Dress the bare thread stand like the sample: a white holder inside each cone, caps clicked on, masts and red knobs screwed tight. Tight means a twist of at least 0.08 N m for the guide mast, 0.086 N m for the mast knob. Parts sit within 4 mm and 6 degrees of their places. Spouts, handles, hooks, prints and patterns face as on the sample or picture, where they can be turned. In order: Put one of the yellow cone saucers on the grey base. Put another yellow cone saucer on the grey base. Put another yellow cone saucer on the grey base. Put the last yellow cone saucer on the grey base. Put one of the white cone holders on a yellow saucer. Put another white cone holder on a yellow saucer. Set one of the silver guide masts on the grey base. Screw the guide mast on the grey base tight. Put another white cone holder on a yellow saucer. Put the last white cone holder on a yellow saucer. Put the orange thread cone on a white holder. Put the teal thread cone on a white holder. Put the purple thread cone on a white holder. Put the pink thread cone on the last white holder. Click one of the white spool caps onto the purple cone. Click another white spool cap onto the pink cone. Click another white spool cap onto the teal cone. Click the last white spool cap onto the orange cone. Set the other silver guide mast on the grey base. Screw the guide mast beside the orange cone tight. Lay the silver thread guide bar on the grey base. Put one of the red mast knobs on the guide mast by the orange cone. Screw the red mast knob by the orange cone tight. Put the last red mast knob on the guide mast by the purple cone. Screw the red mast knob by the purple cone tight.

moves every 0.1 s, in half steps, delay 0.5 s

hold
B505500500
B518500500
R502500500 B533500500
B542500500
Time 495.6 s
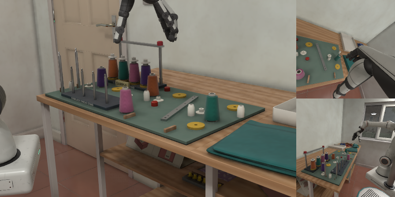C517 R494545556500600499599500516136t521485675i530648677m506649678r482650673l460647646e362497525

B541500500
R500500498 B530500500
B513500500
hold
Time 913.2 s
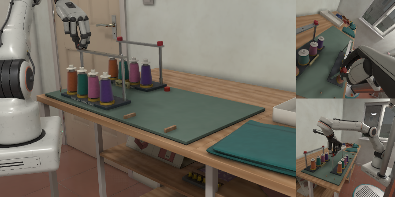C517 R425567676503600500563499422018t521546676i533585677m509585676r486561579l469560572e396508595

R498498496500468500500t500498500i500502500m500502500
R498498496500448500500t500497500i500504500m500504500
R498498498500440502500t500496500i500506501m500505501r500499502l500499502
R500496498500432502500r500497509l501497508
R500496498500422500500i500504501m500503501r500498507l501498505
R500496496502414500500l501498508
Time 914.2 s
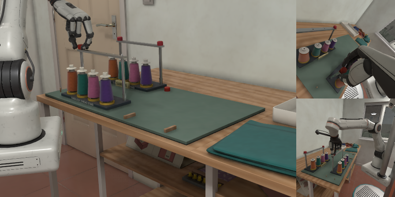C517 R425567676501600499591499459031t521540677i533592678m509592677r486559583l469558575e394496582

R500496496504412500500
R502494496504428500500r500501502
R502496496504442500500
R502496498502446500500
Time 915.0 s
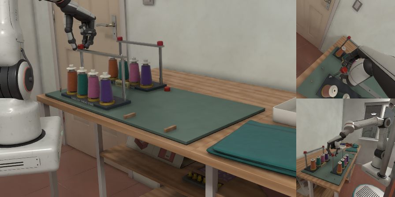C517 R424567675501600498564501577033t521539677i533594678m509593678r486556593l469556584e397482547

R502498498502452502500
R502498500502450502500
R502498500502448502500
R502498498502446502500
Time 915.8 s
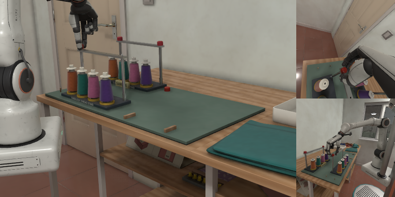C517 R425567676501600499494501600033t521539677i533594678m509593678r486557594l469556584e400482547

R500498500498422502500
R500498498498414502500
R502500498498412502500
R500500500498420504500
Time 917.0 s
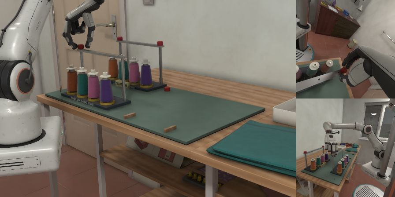C517 R425567676501600501400501497033t521539677i533594678m509593678r486557594l469556584e418503586

hold
Rt500506500i501493499m500495500
R498498498500502500500t500512500i501487499m500489500
R498498498500508500500t500512500i500488500m500488500
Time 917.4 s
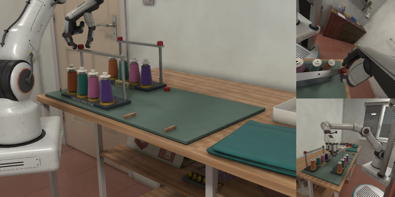C517 R425567676501600500401501485033t521539677i533594678m509593678r486557594l469556584e418507590

R500498498500516500500t501503499i499499500m500499500r500500499
R500500496500538500500t501507497i498499498m499501498r500500496l501500497
R500500496500562500500t502512495i498497497m499499497l501501496
R500496496502576500500i499495498m500497498r500500496
R498496496504582500500t502510497i499494498r500500496l501501496
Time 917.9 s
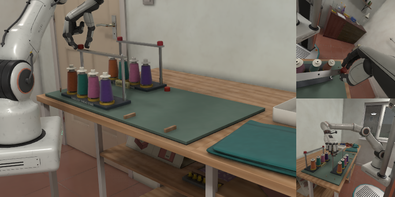C517 R425567676501600500401500486022t521545677i534587678m509588678r486557594l469556584e418507590

R498496496504584498500t502510497i499493498m500496499r500500496
R498496496504584498500t506511498r500501496l500501497
R497496494504582498500t510511498r499501496l500501497
R495494491504576498500t513511498i499492498r499501496l500501497
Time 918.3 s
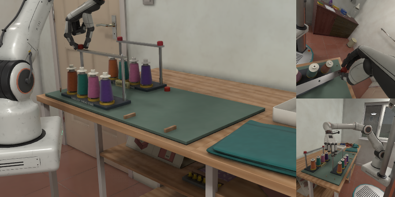C517 R425567676501600498401501514018t521547676i533587678m509586677r486557591l470556582e417501583

R495494491504568500500t514510498i499490498m500498500r499501496l500501497
R493496493502560500500
R491498493500556498500r500502498l500501498
R491498493500554498500
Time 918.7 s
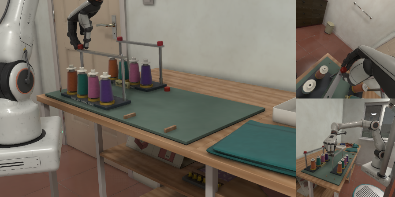C517 R426568676501600498432502574015t512549675i534587677m509584676r487557585l470558577e408487561

R490498495502550498500
R490498495502548498500t509511497m500499499r499502499
R490498497500548498500
R490498497500546498500
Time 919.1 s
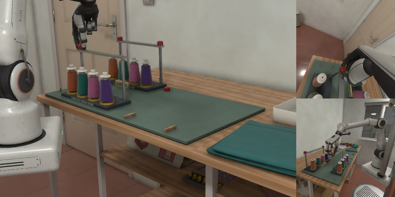C517 R426567676500600499471501596015t518549676i534588679m509582676r486558581l469559574e403484552

R490498497500546498500
R490498499498550500500
R490498501498552500500
R492498501500552498500
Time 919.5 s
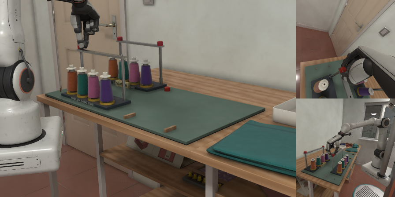C517 R426567675500600500509500600015t518549676i534588679m509582676r486560580l469560573e399482545

R492498501500554498500
R492498503498568498500
R494496503498584498500
R494496503498592498500
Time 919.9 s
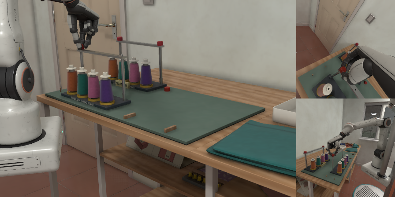C517 R426567675499600499544501590015t519548676i534588679m509581676r485561580l469560573e397482544

R495498506498592498500t503512497i498492498
R497498506498590498500
R497498506498588500500
R500498504498584500500
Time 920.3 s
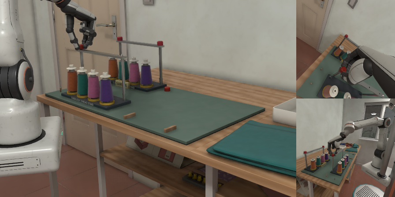C517 R425567675499600500579501562015t520548676i534587679m509581675r485561580l469560573e396483549

R502498504498576500500
R502498504498564500500
R504498502498556500500
R504498500498552502500
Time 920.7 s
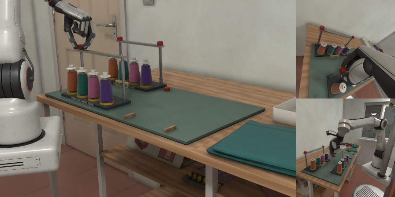C517 R424567675500600500600500498015t518548676i534587679m509582676r485561580l469560573e394489568

R502498498498546502500t509510497i497492497m500496498
R500498496498526502500
hold
hold
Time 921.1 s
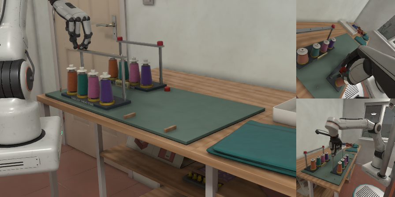C517 R424567676501600500583500444015t517549676i535588679m509583676r485561580l469560573e394500586

Rt506509498i497494498m500494498
Rt502504499i499498499m500498499
R501498492500498502500t499500500i500501500m500501500
R501498492500490502500t500499500
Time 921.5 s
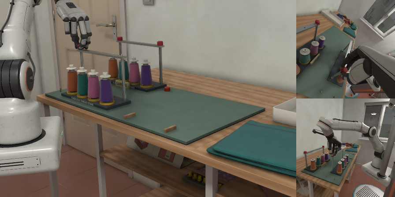C517 R424567677501600500563499423016t517549675i536586678m508587677r485561580l469560573e396508595

R501498492498472500500t500498500i500502500m500502500
R501498494498452500500t500498500i500503500m500502500
R498498496500440500500t500497500i500506500m500505500r500500501l500500501
R498496496502430500500t502494500i499506500r500498506l500500504
R498496496502422500500t503494500i498504500m501503500r500498505l501497507
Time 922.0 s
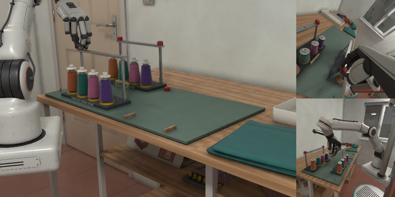C517 R424567677501600500564500423018t517548676i536587678m508587677r485561580l469560573e396508595

R500496496502418500500t503497501r500498509l502495506
R500498496502412500500l501497505
R500496496502408500500r500499507l501498504
R498496496502406500500t501500500r500500503l501500503
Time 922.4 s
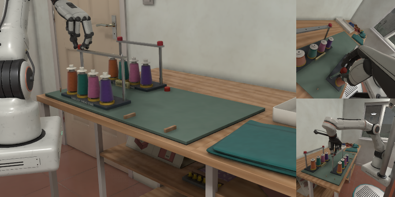C517 R425567676500600499585499447025t517544676i536590678m508590677r485561580l469560573e394500586

R500496496504408500500m500501501r500500502l501500502
R500496496504418500500r500500501
R502496496504428500500l500500501
R502498496504434500500
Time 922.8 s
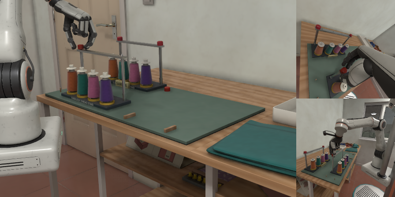C517 R425567676500600498600500506033t520539677i534594678m509593677r486558590l469555581e394488567

R502498496504442502500
R502496496502450502500
R502496498502452500500
R502498498502452500500
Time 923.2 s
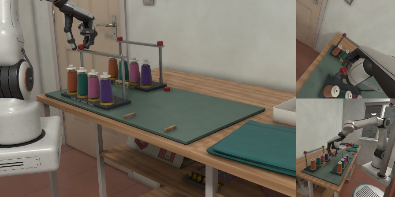C517 R424567676501600498574501567034t521539677i534594678m509594678r486558593l470555584e396483549

R504498498502452502500
R504498498502452502500
R502498498502452502500
R500498498500452502500
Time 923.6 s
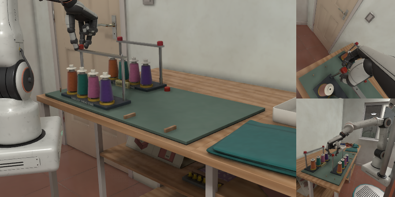C517 R424567675501600498539501592034t521539677i534594678m509594678r486557594l469555584e397482544

R500498498500448502500
R502498498502442502500
R502498500502438502500
R502500500500432502500
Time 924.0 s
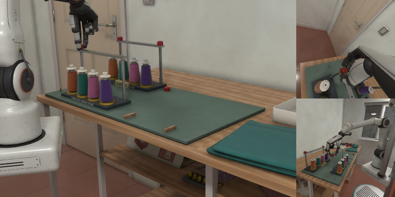C517 R425567675501600499504501600034t521539677i534594678m509594678r486557594l469555584e399482545

R502500500498424502500
R502500500498418502500
R500500500498416502500
R500500498498414502500
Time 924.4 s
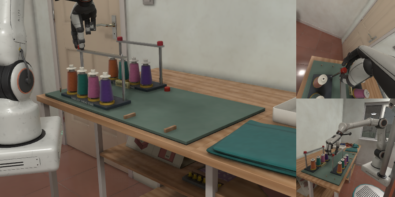C517 R425567675501600500465501594034t521539677i534594678m509594678r486557594l469555584e403484552

R500500498496420502500
R500500500496426502500
R498500500496432502500
R496500500496454502500
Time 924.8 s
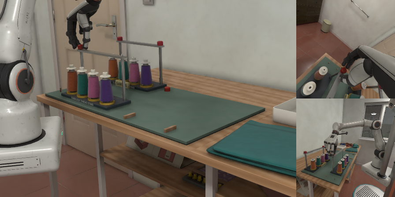C517 R425567676502600500421501561034t521539677i534594678m509594678r486557594l469555584e411489566

R498500500496482502500
hold
hold
hold
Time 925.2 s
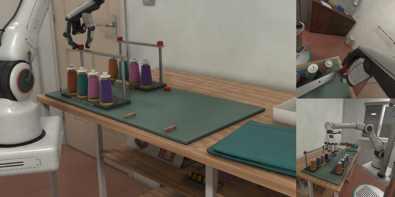C517 R426567676501600501400501505034t521539677i534594678m509594678r486557594l470555584e417501584

hold
Rt500505500i499495500m500495500
R498498496500502500500t500511500i499489500m500489500
R498498496500508500500t500506500i500493500m500495500
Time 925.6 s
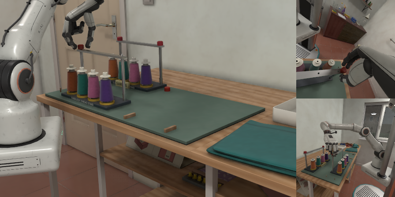C517 R425567676500600500401500485034t521539677i534594678m509594678r486557594l470555584e419508591

R500498498500516500500t500505499i500497499m500497499r500500499l501501499
R500498498500538500500t501510497i499497498m500497498r500500496l501501497
R500498496502560498500t502514496i499494498m499494497l501501496
R499496494502574498500i499494498r500500496l501501496
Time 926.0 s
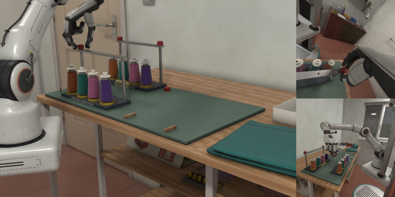C517 R425567676500600499401500485028t521542677i534591678m509591678r486557594l469555584e419508591

R498496496504582500500i499493498m500494498r500500496l501501496
R498496496504584500500t502513496r500501496
R499496494504584498500t506513496r500501496l500501497
R497496494504580498500t510513497i498493498m500496499r500501496l500501497
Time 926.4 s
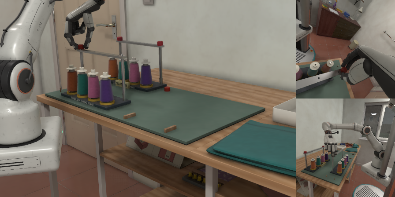C517 R425567676500600498400501506018t521547676i534587678m509586678r486558591l470556582e418505587

R495494493504578498500
R495494491504570500500t517511498i498491498r500501496l500501497
R493496491504560500500
R491498493502556498500
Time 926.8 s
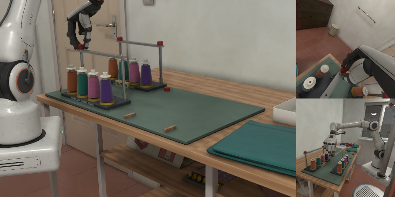C517 R426568676500600498421502561016t514548676i534586678m509584677r486558586l470557578e413492570

R488498495500554498500t509510497i498488496m500501500r499502498l500501499
R488498495500552498500
R488498497500548498500
R488498497500546500500t510511497i499490497m500499499
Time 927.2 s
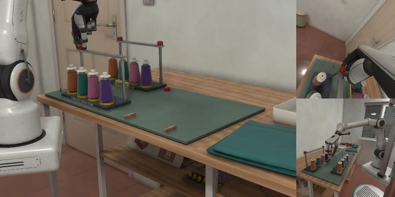C517 R426567676500600499465501594013t518550676i534588679m509581676r486559582l469558574e405484554

R488498497500546500500
R488498499500548498500
R488498499500550498500
R488498501500552498500t504511497i499492498
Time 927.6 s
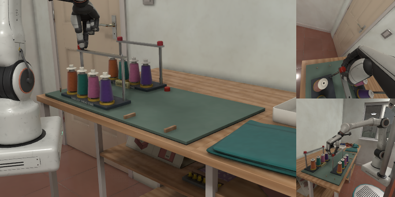C517 R426567675500600499504501600014t518549676i533588678m509582676r485560580l469560572e400482546

R490498501500552498500
R492496501500554498500
R492496501500566498500
R494496503498582498500
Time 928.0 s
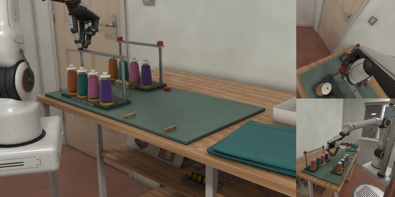C517 R426567675500600499539501592014t518549676i534588678m509581676r485561580l469560572e398482544

R493496505498590498500
R495498506498592498500t508511497m499497499
R495496506498592498500t507511497m500498499
R497496506498588500500
